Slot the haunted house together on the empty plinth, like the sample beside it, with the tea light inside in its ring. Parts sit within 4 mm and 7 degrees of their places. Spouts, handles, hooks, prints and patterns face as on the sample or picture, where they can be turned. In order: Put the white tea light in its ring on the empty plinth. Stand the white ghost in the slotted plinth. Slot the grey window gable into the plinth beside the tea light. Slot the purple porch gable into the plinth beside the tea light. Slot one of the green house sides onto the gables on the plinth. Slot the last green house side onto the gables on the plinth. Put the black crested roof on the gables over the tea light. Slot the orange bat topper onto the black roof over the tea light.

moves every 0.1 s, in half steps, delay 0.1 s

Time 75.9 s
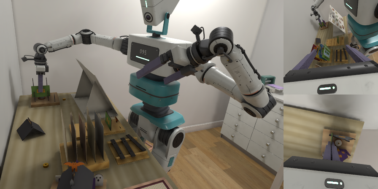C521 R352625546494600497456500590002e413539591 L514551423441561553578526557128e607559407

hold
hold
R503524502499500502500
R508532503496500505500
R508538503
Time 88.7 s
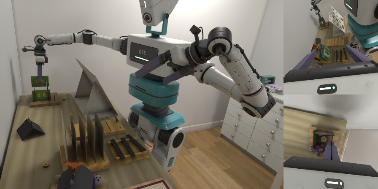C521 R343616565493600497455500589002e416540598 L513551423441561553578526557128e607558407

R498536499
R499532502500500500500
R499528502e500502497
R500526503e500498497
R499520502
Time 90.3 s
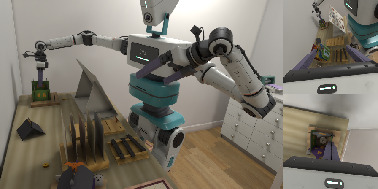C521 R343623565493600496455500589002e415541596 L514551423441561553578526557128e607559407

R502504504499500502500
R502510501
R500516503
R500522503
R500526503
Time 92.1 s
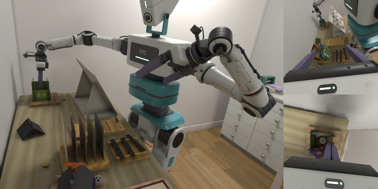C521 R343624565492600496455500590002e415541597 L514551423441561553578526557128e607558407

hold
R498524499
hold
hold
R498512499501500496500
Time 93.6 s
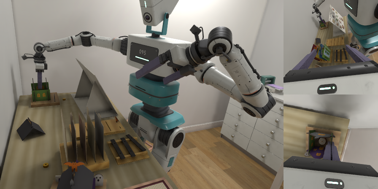C521 R342626565494600497456500590002e414542594 L513551423441561553578526557128e607558407

R504518501499500502500
R506528502498500503500
R506532502
R506532502
R506524502
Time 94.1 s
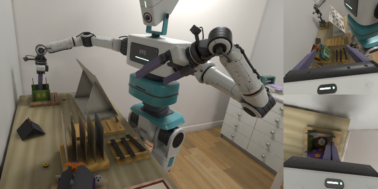C521 R342630565492600496456500590002e415543596 L514551423441561553578526557128e607558407

hold
hold
hold
R504514501
R504518501
hold
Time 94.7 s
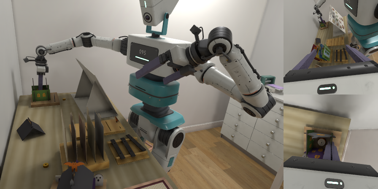C521 R342631565492600496456500590002e414544595 L514551423441561553578526557128e607558407

hold
R506506502
R506500502501498498512
hold
R504500501
hold
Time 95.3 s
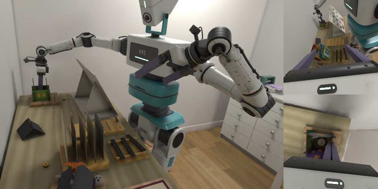C521 R343631565492600496455500589010e415543596 L513551423441561553578526557128e607558407

hold
hold
hold
R500468500
R502436497500502500500
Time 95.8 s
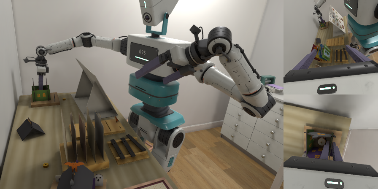C521 R343631565493600497455500589014e415543596 L513551423441561553578526557128e607558407

R507418480500508500500
R513416462500514500510
R520442431500522503500
R528474407502532504500e491482479
R532494397502536504500e483480463
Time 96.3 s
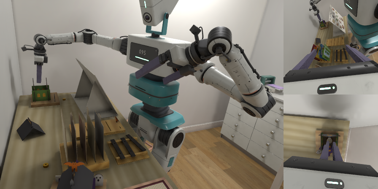C521 R347612553490599498468499595022e416539598 L513551423441561553578526557128e607558407

R532498397499536504500
R534500399499538504500
R534500399499538504500
R534500399500538503500
R531498399502538504500
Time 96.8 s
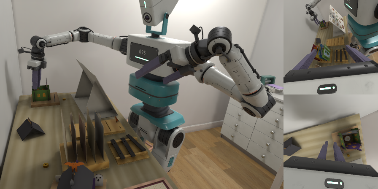C521 R356611525486599503503497600024e411535585 L513551423441561553578526557128e607558407

R533498400501538506500
R533500400499538504500e490486414
R533500400499538504500
R532498397501538506500
R534498399501538506500
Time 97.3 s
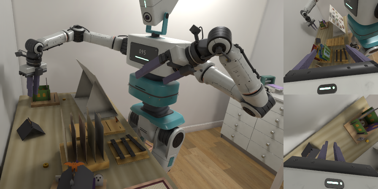C521 R365611497484598510539497592024e407532561 L513551423441561553578526557128e607558407

R534498399501536506500
R534500399499536504500
R534504401499536504500
R528522414501530506500
R522542432499522504500
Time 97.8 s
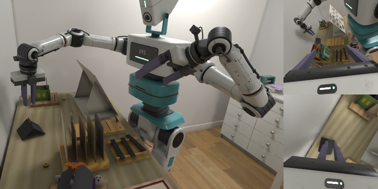C521 R375612469484597517568499573024e413534530 L513551423441561553578526557128e607558407

R512554459498512503500
R504550484499506502500
R500530497
R498510499
hold
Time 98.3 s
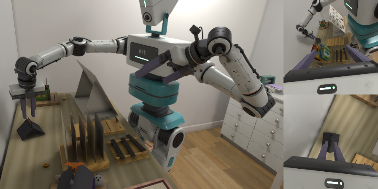C521 R377623462484597518574500567024e420543516 L513551423441561553578526557128e607558407

hold
hold
R498516503
R498534506
R499538504
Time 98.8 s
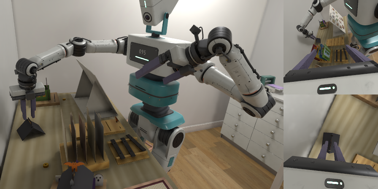C521 R377625462484597518574500567024e420544516 L513551423441561553578526557128e607558407

R499530502
R500516500
R500506500
hold
R500500500500500500476
hold
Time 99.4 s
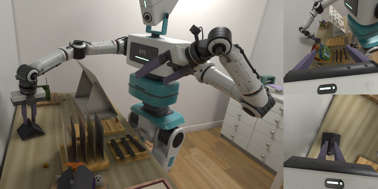C521 R377630463484597518574500567024e420547516 L513551423441561553578526557128e607558407

hold
hold
hold
hold
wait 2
R499468502
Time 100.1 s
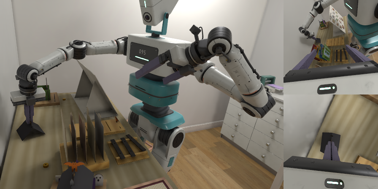C521 R377630463484597518574500567002e420547516 L513551423441561553578526557128e607558407

R498436506499496502500
R492418529500488500500
R483418554502480501500
R475432576502472501500
R473450589502466501500e468450610
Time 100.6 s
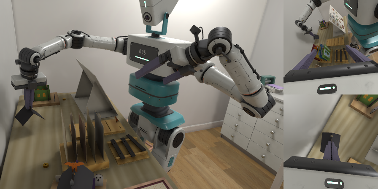C521 R374612471480597516566501575002e414536527 L513551423441561553578526557128e607559407

R469458594500462500500
R472460593501462498500
R472460593503464500500
R470460592503462502500
R470460592500462503500
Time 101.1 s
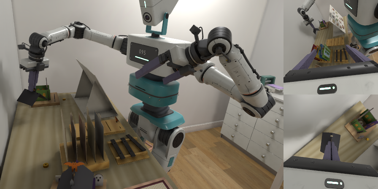C521 R366600497475596508535501594002e408526558 L513551423441561553578526557128e607559407

R470460592502462501500
R472460591502462501500
R470462589502464501500
R470462592502464501500
R469464594500462503500
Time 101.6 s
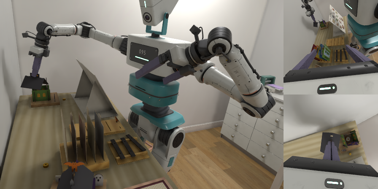C521 R357590522472596498499502600002e412528587 L513551423441561553578526557128e607559407

R471470595502462504500
R471480595503462502500
R470500592502462501500
R472520586500466503500
R482544563500476503500
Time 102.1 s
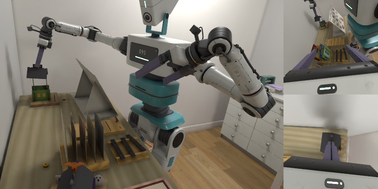C521 R349585548472595488464501593002e421535605 L513551423441561553578526557128e607559407

R490562535502486501500
R495562514
R499550502
R501528498
hold
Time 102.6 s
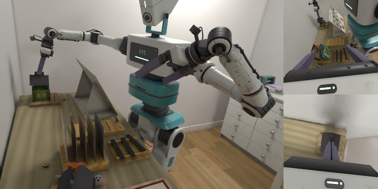C521 R347599555473595486455500590002e425540611 L513551423441561553578526557128e607558407

R500500500
R500500500
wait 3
R502506501
R502512501
R500510500
R500506500
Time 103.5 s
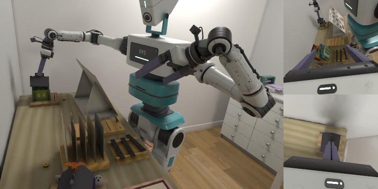C521 R347601555472595486456500590002e425540611 L513551423441561553578526557128e607558407

R501506498
R500508500
hold
hold
R500500500
R500494500
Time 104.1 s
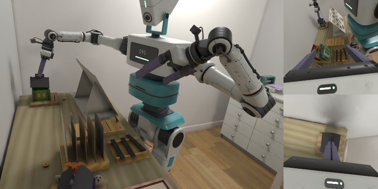C521 R347602555473595487456500590002e425540611 L513551423441561553578526557128e607558407

hold
R503496500
R503502500
R500504500
R500508500
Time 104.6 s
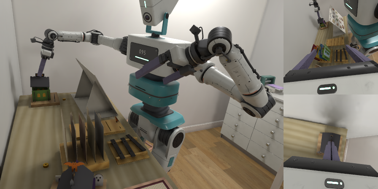C521 R348602555472595486456500590002e425541611 L513551423441561553578526557128e607558407

R500508500
hold
hold
R500500500
R500494500
R498494499
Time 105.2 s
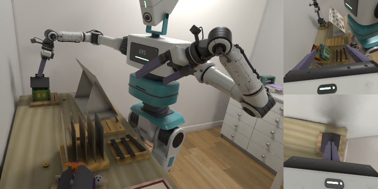C521 R348602555473595487456500590002e425541611 L513551423441561553578526557128e607558407

R497498498
hold
R500504500
R500508500
R500508500
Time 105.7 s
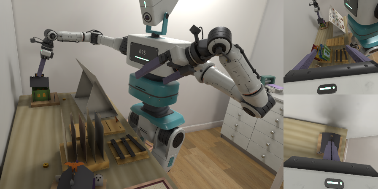C521 R347602555472595486456500590002e425540611 L513551423441561553578526557128e607558407

R500506500
hold
hold
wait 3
R502500501
R502502501
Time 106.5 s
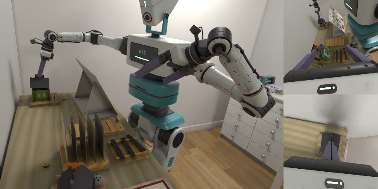C521 R347603555472595486456500590002e425541611 L513551423441561553578526557128e607558407

R500506500
R500510500
R500508500
hold
hold
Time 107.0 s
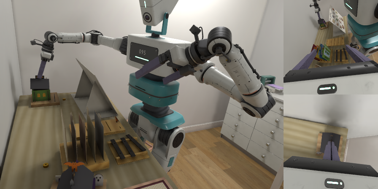C521 R347605555472595486456500590002e425541611 L513551423441561553578526557128e607558407

hold
R502510501503498492500
R502520501507498487500
R502526501506500492500
R502522501
R502516501
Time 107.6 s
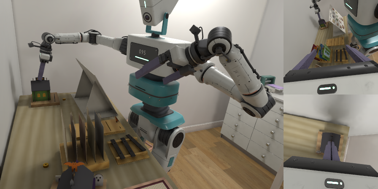C521 R347608555478597489455500589002e422540608 L513551423441561553578526557128e607558407

hold
hold
R502508501
R502502501500500500514
R500500500
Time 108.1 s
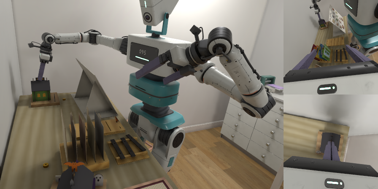C521 R348608555478597489455500589002e422540608 L513551423441561553578526557128e607559407

hold
hold
hold
hold
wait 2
R501468498
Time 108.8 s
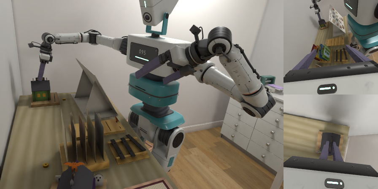C521 R348608555478597489455500589016e422540608 L513551423441561553578526557128e607558407

R506438492501498498500
R525434469504490498500
R542448442508482496506
R555474424511476495500
R564500415511474495500
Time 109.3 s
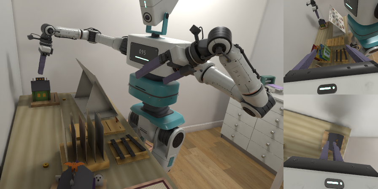C521 R354594546481598491446497584016e421538606 L513551423441561553578526557128e607558407

R566512415511472495500e478480462
R568514416512470494500
R573512419514470495500
R579512424514470495500
R583512429511470495500
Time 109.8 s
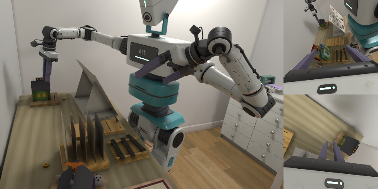C521 R374597523486599499425490566022e415533594 L513551423441561553578526557128e607558407

R587512434512468494500e483480446
R589512438512468494500
R591510442512468494500
R595512450512466494500
R599512455514466495500
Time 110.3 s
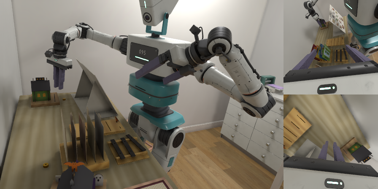C521 R401601505490599508407487535022e409528574 L513551423441561553578526557128e607558407

R602512465515468493500e494484429
R605510470513468492500
R605510477512468494500
R606512483512468494500
R607514488512470494500
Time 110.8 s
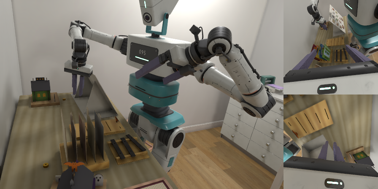C521 R428604498490598518401489506022e408525557 L513551423441561553578526557128e607558407

R608518494514470495500
R606520503512470494500
R606520507512472494500e524504416
R606522510511474495500e532504412
R605526512511474495500e537514411
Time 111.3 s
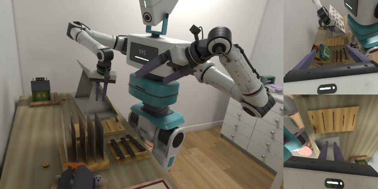C521 R457609498488596526403494476022e413525534 L513551423441561553578526557128e607558407

R594536513509476494500e539526419
R576548511508480496500e541534426
R550560506505488496500e530540448
R526566502502494497500
R509564501
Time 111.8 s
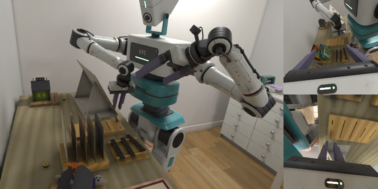C521 R478622500485594531409499459022e424533512 L513551423441561553578526557128e607558407

R502552501
R500530500
hold
hold
hold
hold
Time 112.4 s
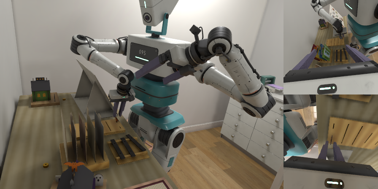C521 R479631501486594531409500458022e425540509 L513551423441561553578526557128e607558407

R500518497
R501534496
R501536498
R500528500500498500500
R500516500
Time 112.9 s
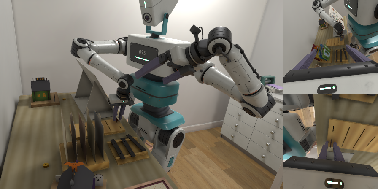C521 R479638500485594531409500458022e426544508 L513551423441561553578526557128e607558407

hold
hold
R500500500500500500478
hold
hold
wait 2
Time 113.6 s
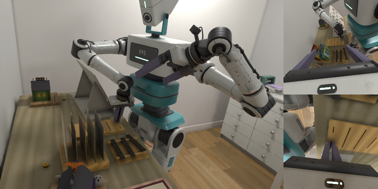C521 R479639500485594531409500458002e426545508 L513551423441561553578526557128e607558407

hold
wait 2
R498468499
R492438497
R468426489
R442428481
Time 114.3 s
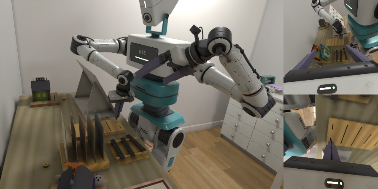C521 R477630499485594531409500458002e425540510 L513551423441561553578526557128e607558407

R419446471
R404466465
R401474463
R400476465
R397476468
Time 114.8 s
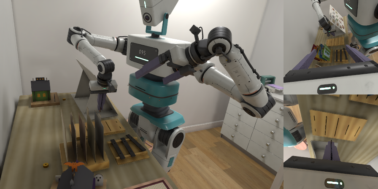C521 R453618491486594531409501458002e417531523 L513551423441561553578526557128e607558407

R398478473499498502500e488486531
R397478482e488484533
R395476488
R394476497
R393476504
